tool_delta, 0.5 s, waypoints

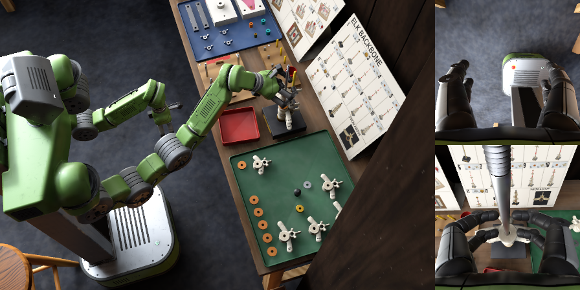R 165 1173 825, 76 60 23, 28 0 -96, 18, tips 18 -20 129, 18 14 128, -18 23 130, -18 -23 130. L -315 1481 877, 0 100 0, 28 0 -96, 126, tips 18 74 147, 18 -74 147, -18 -74 147, -18 74 147. Base. Camera 2196, -6 88 47, 100 7 0

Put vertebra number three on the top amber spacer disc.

R459500530500500500508t500495501i500507502m500500499r500500499 L500500500500500500500 B500500500
